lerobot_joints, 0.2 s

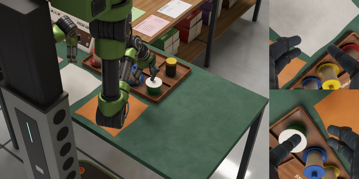R joints -24 -15 125 -31 -84 -132, 394 -141 917, 0 0 -100, -88 47 0, 44, tips 0 -31 145, 12 30 147, -12 30 147. L joints -13 -33 141 -29 -79 -136, 301 226 939, 0 1 -100, 83 55 1, 44, tips 0 31 146, 12 -30 147, -12 -30 147. Torso joints 685. Base. Camera -771 -979 2168, 58 45 -67, 61 -79 -1
{"right_j1.pos": -24.4, "right_j2.pos": -14.8, "right_j3.pos": 125.3, "right_j4.pos": -31.0, "right_j5.pos": -84.3, "right_j6.pos": -131.7, "right_grip.pos": 35, "right_thumb_x.pos": 0.0, "right_thumb_y.pos": -30.8, "right_thumb_z.pos": 145.3, "right_index_x.pos": 11.5, "right_index_y.pos": 30.2, "right_index_z.pos": 146.7, "right_middle_x.pos": -11.5, "right_middle_y.pos": 29.6, "right_middle_z.pos": 146.6, "left_j1.pos": -12.6, "left_j2.pos": -32.8, "left_j3.pos": 140.9, "left_j4.pos": -28.6, "left_j5.pos": -79.3, "left_j6.pos": -135.9, "left_grip.pos": 35, "left_thumb_x.pos": 0.0, "left_thumb_y.pos": 31.2, "left_thumb_z.pos": 145.8, "left_index_x.pos": 11.5, "left_index_y.pos": -29.9, "left_index_z.pos": 146.6, "left_middle_x.pos": -11.5, "left_middle_y.pos": -29.8, "left_middle_z.pos": 146.9, "t1.pos": 685.5, "forward.pos": 0.0, "left.pos": 0.0, "turn_left.pos": 0.0}

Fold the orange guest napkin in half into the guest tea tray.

{"right_j1.pos": -26.1, "right_j2.pos": -22.2, "right_j3.pos": 128.4, "right_j4.pos": -28.7, "right_j5.pos": -77.9, "right_j6.pos": -134.4, "right_grip.pos": 35, "right_thumb_x.pos": 0.0, "right_thumb_y.pos": -30.7, "right_thumb_z.pos": 145.3, "right_index_x.pos": 11.5, "right_index_y.pos": 31.0, "right_index_z.pos": 146.7, "right_middle_x.pos": -11.5, "right_middle_y.pos": 29.7, "right_middle_z.pos": 146.5, "left_j1.pos": -25.3, "left_j2.pos": -34.3, "left_j3.pos": 138.0, "left_j4.pos": -29.7, "left_j5.pos": -76.7, "left_j6.pos": -131.1, "left_grip.pos": 35, "left_thumb_x.pos": 0.0, "left_thumb_y.pos": 30.7, "left_thumb_z.pos": 145.8, "left_index_x.pos": 11.5, "left_index_y.pos": -29.5, "left_index_z.pos": 146.6, "left_middle_x.pos": -11.5, "left_middle_y.pos": -30.0, "left_middle_z.pos": 146.9, "t1.pos": 685.5, "forward.pos": 0.2, "left.pos": 0.3, "turn_left.pos": 0.0}
